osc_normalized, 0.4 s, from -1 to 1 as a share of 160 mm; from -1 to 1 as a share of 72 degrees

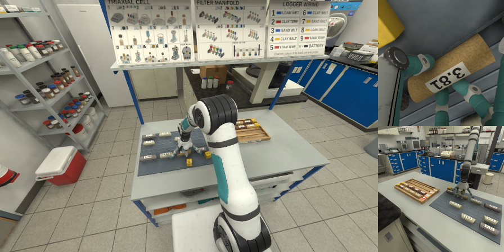R 577 95 893, 5 0 -100, 100 -1 5, 32, tips 0 -27 146, 105 -34 136, 12 19 145, -12 19 146, -105 -34 136. Base. Camera 24 172 1663, 72 -14 -68, -18 -98 0

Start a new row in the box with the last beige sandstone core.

[-0.003, 0.001, 0.033, 0.000, 0.000, 0.000, 0.78, 0.000, 0.000, 0.000, -0.009, 0.004, 0.007, 0.000, 0.000, 0.000, 0.000, 0.000, 0.000, 0.018, 0.008, 0.015, 0.000, 0.000, 0.000]
